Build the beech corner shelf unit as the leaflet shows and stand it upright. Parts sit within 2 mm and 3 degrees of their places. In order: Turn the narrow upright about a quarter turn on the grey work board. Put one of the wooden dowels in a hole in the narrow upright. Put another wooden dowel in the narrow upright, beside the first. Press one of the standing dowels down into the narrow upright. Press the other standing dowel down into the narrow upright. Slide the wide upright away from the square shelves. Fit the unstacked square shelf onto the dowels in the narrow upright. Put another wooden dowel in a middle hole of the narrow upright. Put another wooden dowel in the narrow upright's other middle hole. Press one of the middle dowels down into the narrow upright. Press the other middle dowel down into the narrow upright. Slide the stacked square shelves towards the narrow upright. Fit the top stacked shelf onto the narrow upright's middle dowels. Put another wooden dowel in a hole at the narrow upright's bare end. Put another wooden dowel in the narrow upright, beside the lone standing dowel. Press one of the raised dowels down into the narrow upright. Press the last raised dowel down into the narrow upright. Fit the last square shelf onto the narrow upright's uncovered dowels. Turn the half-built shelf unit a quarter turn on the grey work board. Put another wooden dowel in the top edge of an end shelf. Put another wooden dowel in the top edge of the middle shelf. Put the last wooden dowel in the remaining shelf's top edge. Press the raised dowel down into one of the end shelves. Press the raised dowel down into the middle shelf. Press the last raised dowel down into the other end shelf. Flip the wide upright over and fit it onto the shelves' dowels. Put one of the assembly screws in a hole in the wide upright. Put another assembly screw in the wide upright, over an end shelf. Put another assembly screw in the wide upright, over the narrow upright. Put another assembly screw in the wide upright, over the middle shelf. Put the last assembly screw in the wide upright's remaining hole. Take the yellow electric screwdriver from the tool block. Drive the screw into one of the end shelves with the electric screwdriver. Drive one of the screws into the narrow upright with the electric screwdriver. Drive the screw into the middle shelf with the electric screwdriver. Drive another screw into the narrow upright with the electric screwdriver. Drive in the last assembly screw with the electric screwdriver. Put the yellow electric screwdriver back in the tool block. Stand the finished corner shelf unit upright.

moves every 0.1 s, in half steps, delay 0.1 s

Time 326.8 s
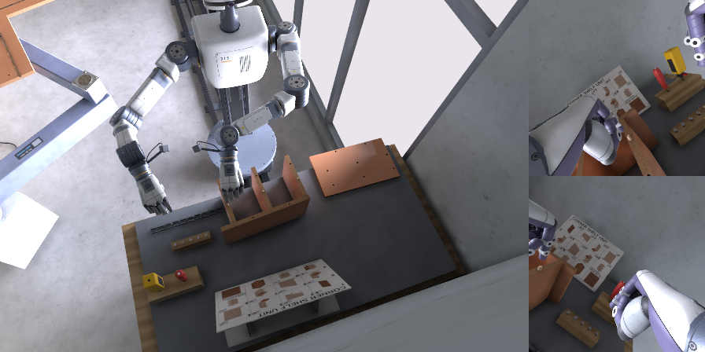C564 R420783355526591469541461418000t521544581i518546624m506543574r490540566l478539560e364792449 L468789366498591459483540590000t521456580i517453624m506456574r490460566l478461560e529761462

R501448501e501452499 L500448500e499452501
R501450501e501454499 L500450500e499454501
R500464500e499462501 L500462500e500460500
R499478499e497470503 L500478500e501470499
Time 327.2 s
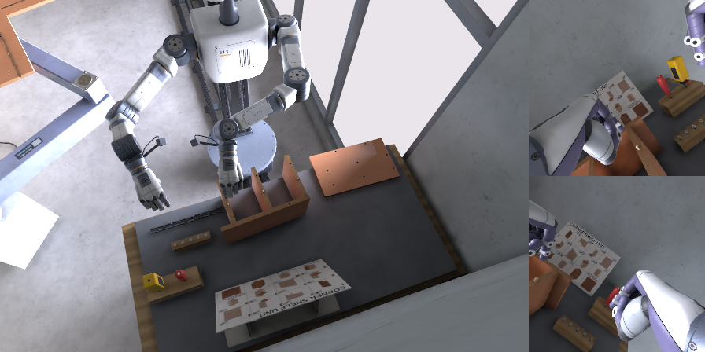C564 R420773355526591469541461418000t521544581i518546624m506543574r490540566l478539560e364783449 L468779366498591459483540590000t521456580i517452625m506456574r490460566l478461560e529752462

L500494500
hold
hold
hold
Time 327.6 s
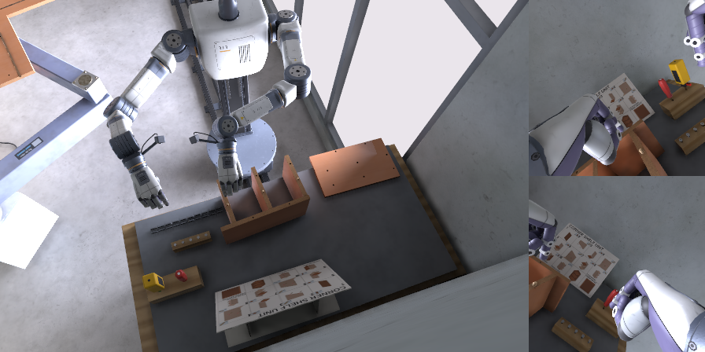C564 R420771355526591469541461418000t521544581i518546624m506543574r490540566l478539560e364781450 L468777366498591459483540590000t521456580i517452625m506456574r490460566l478461560e529750462

hold
B500500506
B500500521
B500500539
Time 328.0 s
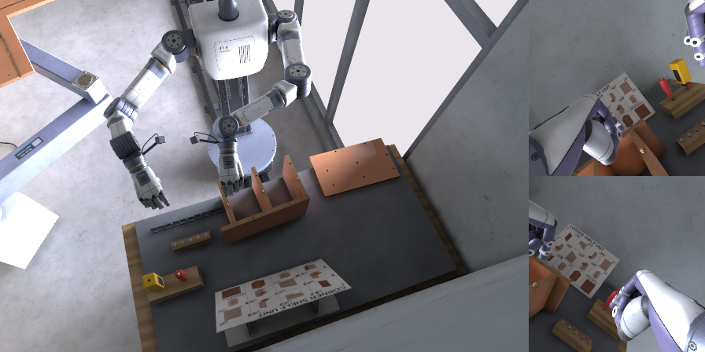C564 R424771354527591470543460419000t521544581i518546624m506543574r490540566l478539560e366781447 L472777367499591459481540590000t521456580i517452625m506456574r490460566l478461560e531750464

B500500554
B500500559
L503500500 B500500556
B500500544
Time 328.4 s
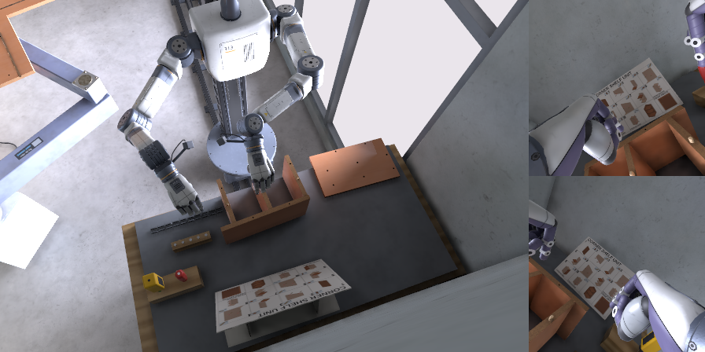C564 R457771350531592475556461427000t521544581i518546624m506543574r490540566l478539560e384781433 L502777370505591460467540586000t521456580i517452625m506456574r490460566l478461560e544750476

B500500526
hold
hold
hold
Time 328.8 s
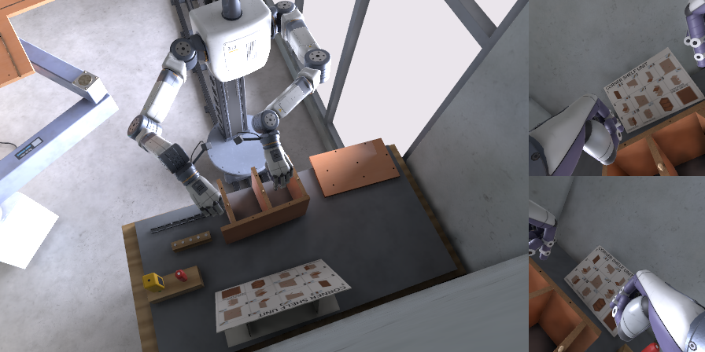C564 R465771350533592476559461429000t521544581i518546624m506543574r490540566l478539560e389781430 L509777372507591460463540584000t521456580i517452625m506456574r490460566l478461560e547750480

hold
hold
R493500527 L530510510500498503500
R481500558 L558522522499496504500
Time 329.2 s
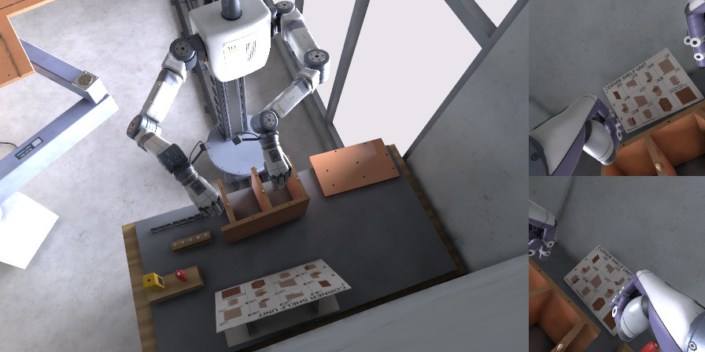C564 R465771352533591476559461429000t521544581i518546624m506543574r490540566l478539560e387781430 L511778373507591460463540584000t521456580i517452625m506456574r490460566l478461560e548750480

R473500593 L593536535500496506500
R483502611501502499500 L612542544498494507500e604522550
R521514605503510497500 L627548547500492508500e605524560
R568526585506518494500 L625548546500494508500e598530564
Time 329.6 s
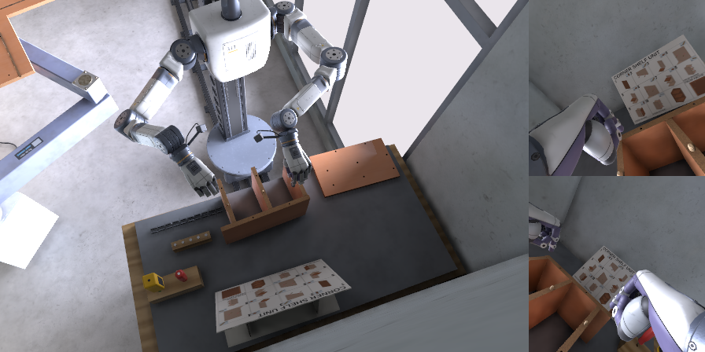C564 R462772372533591475556460427000t521544581i518546624m506543574r490540566l478539560e374783438 L532786382504591459457539582000t521456580i517452625m506456574r490460566l478461560e568755490

R602536560509522492500 L625550543500494508500e588530565
R615538544509524492500 L627552542498494510500e581530569
R618538539509524492500 L627552544498492510500e572534572
R618534539507524490500 L624548547498492507500e567530577
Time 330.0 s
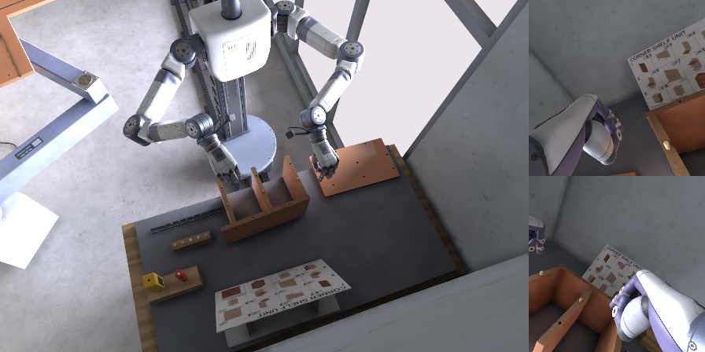C564 R484780383534591475541462417000t521544581i518546624m506543574r490540566l478539560e388789432 L558796391500591458451536579000t521456580i517452625m506456574r490460566l478461560e586762505

R618536539507526490500 L621548547498494507500e557528576
R617534537506526492500 L622546546498494507500e548526573
R617536537506526492500 L624548544500492508500e541524571
R617538537509524492500 L625548546500492508500e536520571
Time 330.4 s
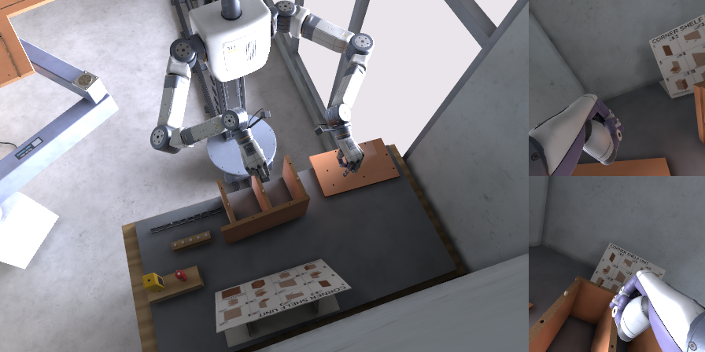C564 R508787391535590473522464409000t521544581i518546624m506543574r490540566l478539560e414795428 L583806401498590457445534576000t521456580i517452625m506456574r490460566l478461560e596768520

R615538539509524492500 L622548546498494510500e530516566
R615536539506526492500 L622548546497494508500e525514560
R617538540506526492500 L622548546498492507500
R617538537506524492500 L624548544498492507500
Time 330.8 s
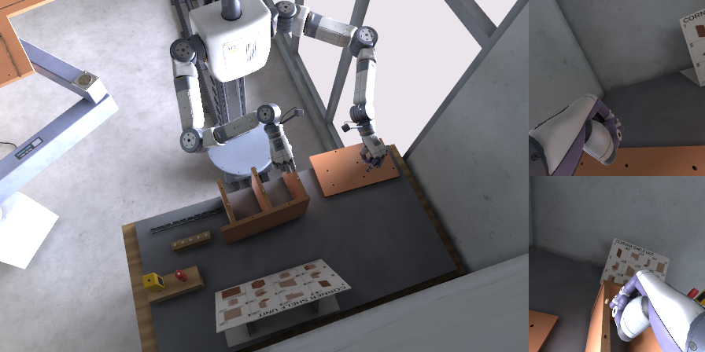C564 R533795399536589471503468405000t521544581i518546624m506543574r490540566l478539560e441799432 L608816411494590456439532573000t521456580i517452625m506456574r490460566l478461560e601771533

R611548531506524492500e614504543 L625548546500492508500
R599562524504522493500e594506545 L624548547500494508500
R566584505503514494500e553520538 L617546543498494507500
R536602488e517534529 L611548540497492506500
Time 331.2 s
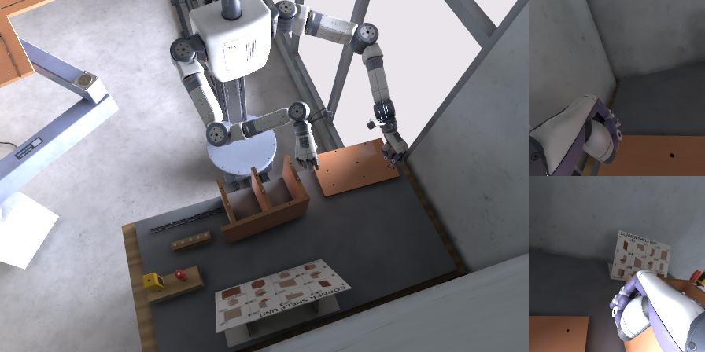C564 R553807405535588469488472405000t521544581i518546624m506543574r490540566l478539560e460801441 L634827421491589455434528570000t521456580i517452625m506456574r490460566l478461560e602773538

R515616475501502499500e495540521 L580552528499494504500e493536496
R509620472e493538521 L548556518
R507606476e494532517 L528546512501498501500
R512584480 L524530513
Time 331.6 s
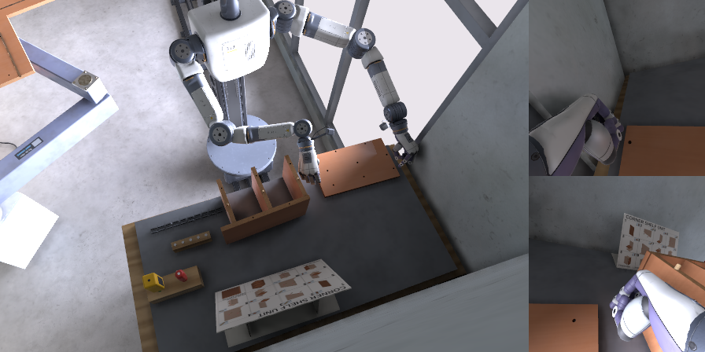C564 R554831399536588469486473405000t521544581i518546624m506543574r490540566l478539560e459808445 L643835423493589455433529568000t521456580i517452625m506456574r490460566l478461560e600779534

R514552489 L521520516
R513522496
hold
hold
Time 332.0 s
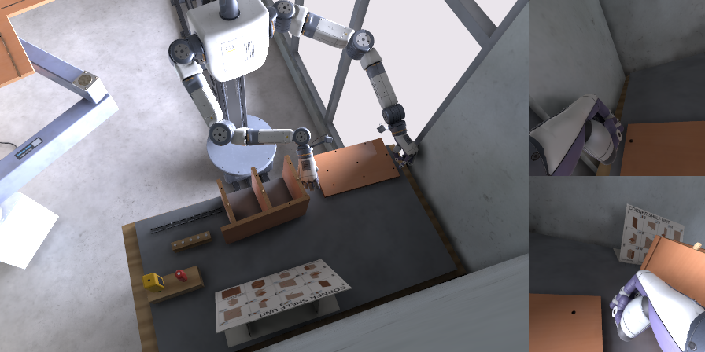C564 R554837398536588469486472405000t521544581i518546624m506543574r490540566l478539560e459810446 L644836423497589455435533569000t521456580i517452625m506456574r490460566l478461560e600778533

hold
Ll499501499
R513506499
R516508496
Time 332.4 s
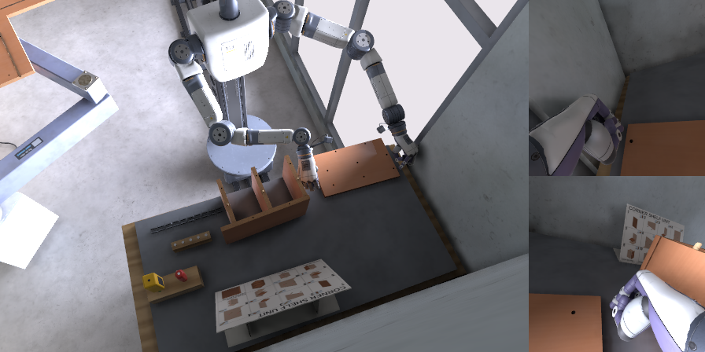C564 R554837398536588469486473405000t521544581i518546624m506543574r490540566l478539560e459810446 L644836423497589455436533569000t521456580i517452625m506456574r490460566l478461560e600778533

R518510496
R520510497
hold
hold
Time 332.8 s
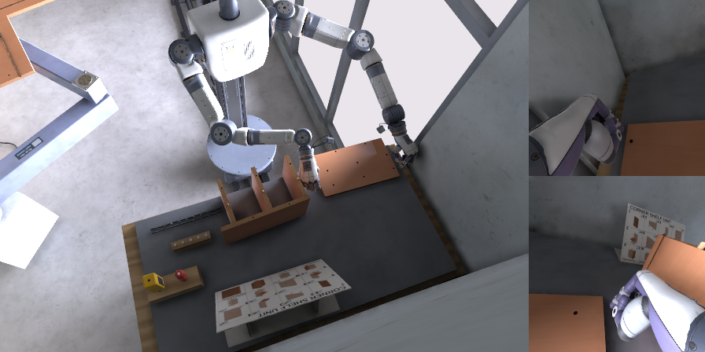C564 R556837398536588469486473405000t521544581i518546624m506543574r490540566l478539560e461810447 L644836423497589455436533569000t521456580i517452625m506456574r490460566l478462559e600778533

hold
R510520499e497494494 L521526527
R513534499e497488491 L522542531
R517538500e501490496 L519552534l500499500
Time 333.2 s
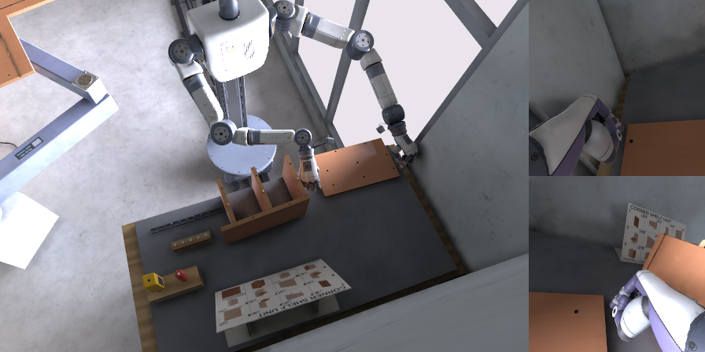C564 R556840398536588469486472405000t521544581i518546624m506543574r490540566l478539560e460809446 L644838423498589455437534569000t521456580i517452625m506456574r490460566l477462559e600779532

R524530502e508492500 L515552536
R530518508e516490502 L507538533
R532508508e518486505 L497528531
R532504508e523482503 L488522528
